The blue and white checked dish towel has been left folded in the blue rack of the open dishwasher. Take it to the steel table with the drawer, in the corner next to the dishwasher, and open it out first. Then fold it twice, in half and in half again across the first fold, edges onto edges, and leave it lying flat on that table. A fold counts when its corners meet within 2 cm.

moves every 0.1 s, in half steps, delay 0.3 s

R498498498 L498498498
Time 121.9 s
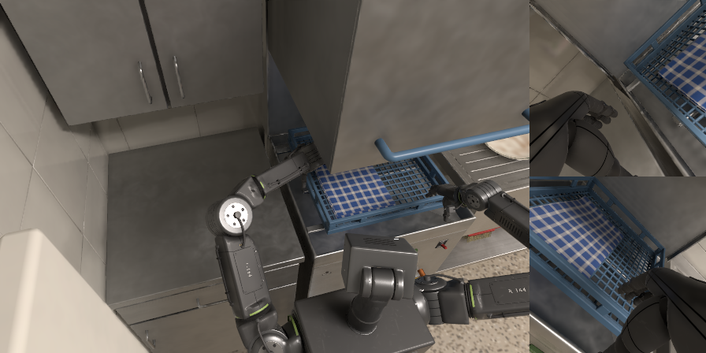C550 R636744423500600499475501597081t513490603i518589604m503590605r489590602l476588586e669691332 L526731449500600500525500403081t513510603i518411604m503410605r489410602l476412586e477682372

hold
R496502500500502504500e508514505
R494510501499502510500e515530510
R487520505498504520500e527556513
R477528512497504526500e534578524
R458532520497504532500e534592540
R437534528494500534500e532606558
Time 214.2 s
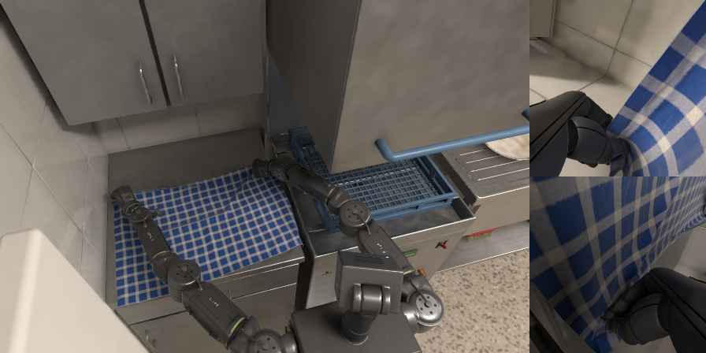C550 R495773493502552586408534482000t512536604i518543606m504544606r489538602l477539592e567740408 L364772458438567541525567430000t513462604i518457606m504464604r489462602l477460592e441749363

R506446462490504501500 L505442492511500507500
R507434454486506501500 L503430492513500507500
R507430448484506502500 L501426492515500508500
R510432445479506504500 L503426494513502507500
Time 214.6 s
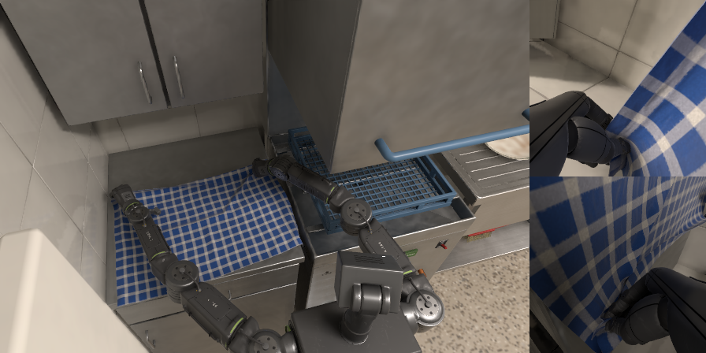C550 R495769491503554584407533483000t512536604i518543606m504544606r489538602l477539592e570735409 L364768458437565543524569432000t513462604i518457606m504464604r489462602l477460592e438748360

R512438441477504504500 L503428494514500505500
R513444437473504505500 L505430494512500505500e500476496
R511446433473504505500 L503434494510500503500
R513450433471504505500 L503436494510500503500
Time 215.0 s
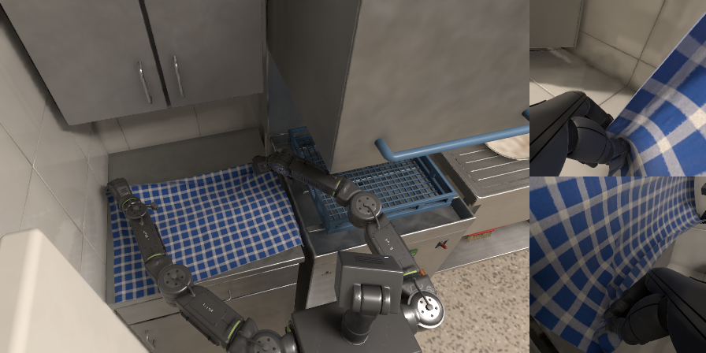C550 R496758482505562578406530482000t512536604i518543606m504544606r489538602l477539592e575727410 L363756458434558548521575438000t513462604i518457606m504464604r489462602l477460592e436745357

R511454435473502505500 L503442494510500503500
R509464449477502504500 L503454494508500503500
R508474463484502502500 L503466494506500503500
R506486479 L504480496
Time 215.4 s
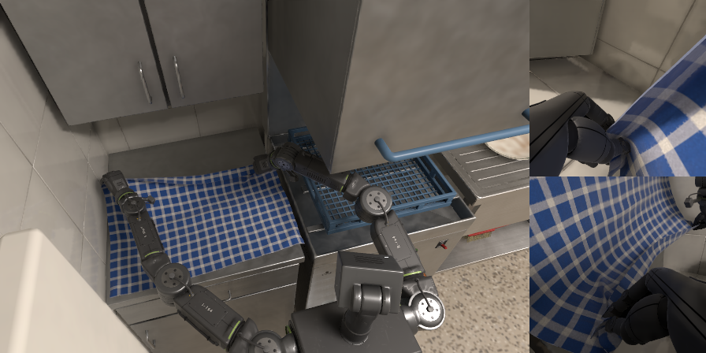C550 R498749471505574567405525480000t512536604i518543606m504543606r489538602l477539592e580721409 L363745457433554551520579442000t513462604i518457606m504464604r489462602l477460592e436741357

R505494488496500502500
hold
hold
R502498498
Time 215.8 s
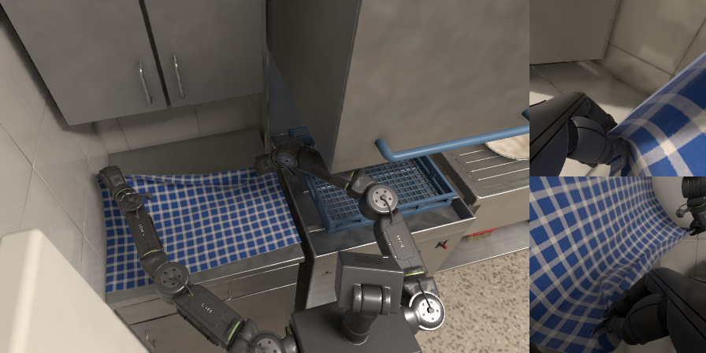C550 R498745465505580560405522479000t512536604i518543606m504543606r489538602l477539592e581719409 L363739457433552553519581445000t513462604i518457606m504464604r489462602l477460592e436740357

hold
hold
hold
hold
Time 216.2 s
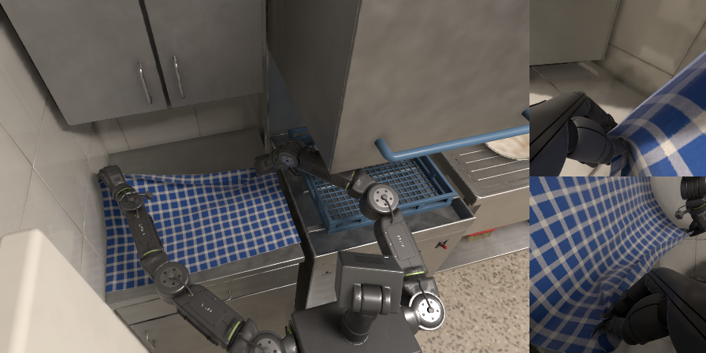C550 R498745465504580560405521479000t512536604i518543606m504543606r489538602l477539592e581719409 L363739457433552553519581445000t513462604i518457606m504464604r489462602l477460592e436740357

L505496494
L507494495
hold
hold
hold
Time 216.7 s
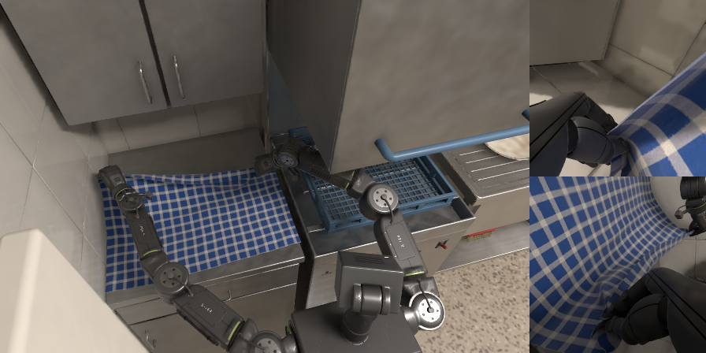C550 R498745465504580560405521479000t512536604i518543606m504543606r489538602l477539592e581719409 L363739457433552553519581445000t513462604i518457606m504464604r489462602l477460592e436740357

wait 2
R507498493496500502500 L506496485
R509496487494502501500 L509496469498500500500
R515492475488502503500 L516494441498500502500
R518488464481504504500 L523494418496500502500
R521488456477504506500 L527494400496500502500e453494376
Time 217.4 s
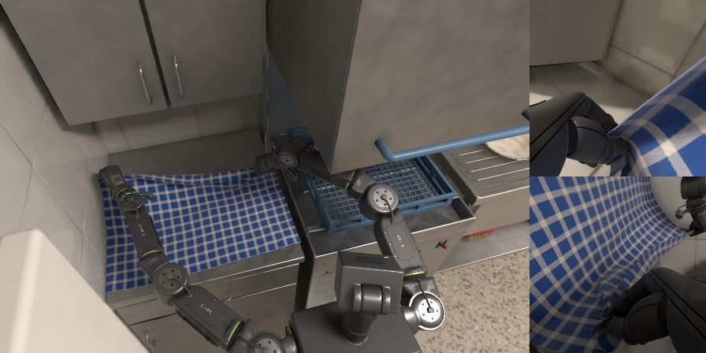C550 R499745464504581559404520479000t512536604i518543606m504543606r489538602l477539592e582719409 L364739456433552553519581445000t514462604i518457606m504464604r489462602l477460592e433739353

R523488454475504505500 L529494392494500501500e463496373
R525492452475504505500 L530500391494500501500e473504376
R525498450473504505500 L530506391494500501500
R524506446473504505500 L530516391492500501500
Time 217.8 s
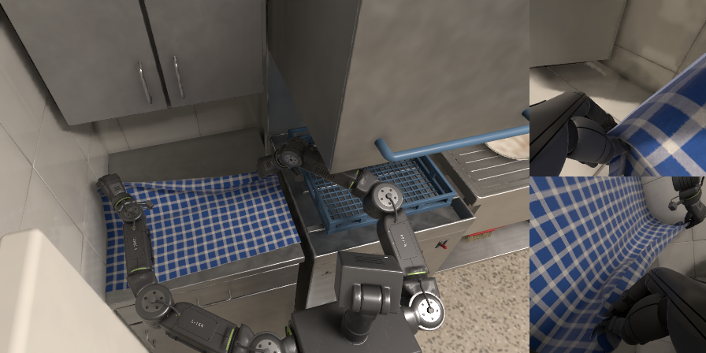C550 R501744458503587550404516479000t512536604i518543606m504543606r489538602l477539592e586719410 L367738442432552551518580443000t513462604i518457606m504464604r489462602l477460592e425738332

R522512444472502503500 L529520392492500501500
R522514442472504503500 L529524392492500501500
R522516442472504503500 L527526392492500501500
R522520440473504505500e535514508 L527530394492500501500
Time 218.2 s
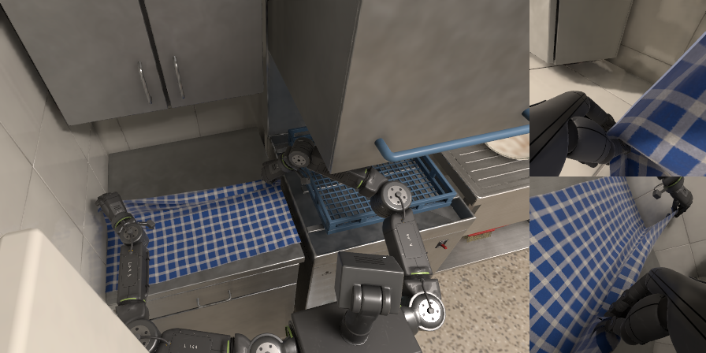C550 R504744450502592538403511479000t512536604i518543606m504543606r489538602l477539592e591719411 L371739426431553549517578440000t513462604i518457606m504464604r489462602l477460592e422740316

R522528440473502505500e535516508 L527538398492500501500
R522538440476502503500 L526546404490500499500
R522546440476502503500 L524554408490500499500e531532415
R520548442477502504500 L523558412490498499500
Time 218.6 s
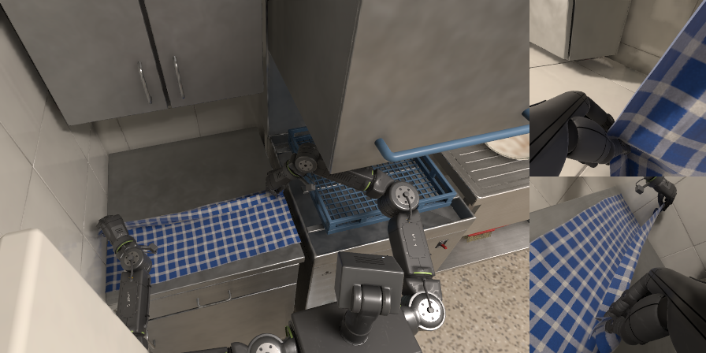C550 R508748438500598520402504480000t512536604i518543606m504543606r489538602l477539592e599722413 L376745405430555546517575436000t513462604i518457606m504464604r489462602l477460592e424747293

R518546446477502504500 L521556418492498499500
R515536457481502504500 L517546433494498499500
R511526469486502503500 L513532453494500499500
R508514483 L509518475
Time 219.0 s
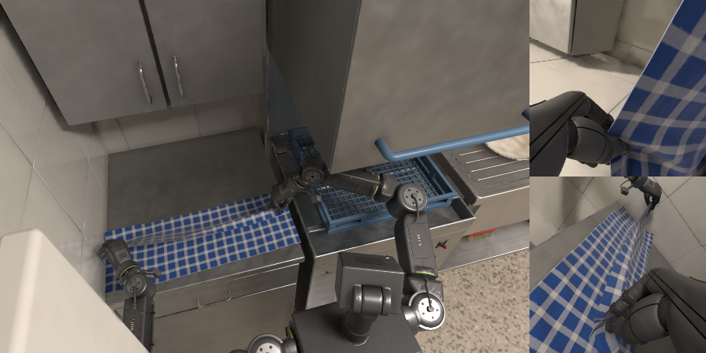C550 R511756428498600507402499481000t512536604i518543606m504543606r489538602l477539592e606727414 L380755389430557543517572432000t513462604i518457606m504464604r489462602l477460592e430752279

hold
hold
hold
hold
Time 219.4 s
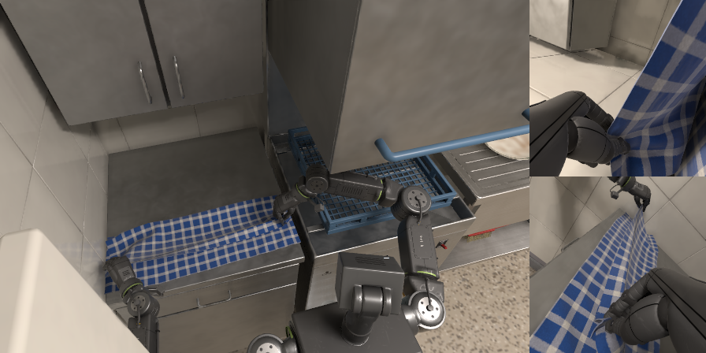C550 R513760422497600499402497482000t512536604i518543606m504543606r489538602l477539592e608729414 L382760382430559541518570430000t513462604i518457606m504464604r489462602l477460592e433753273

hold
hold
L500498498
L498498500
